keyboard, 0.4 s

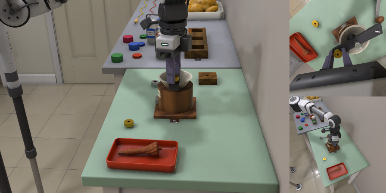R 58 382 881, 0 100 0, 42 0 91, 26. Camera 512, -2 44 90, 100 5 0

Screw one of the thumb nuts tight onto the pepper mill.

> e48 x25
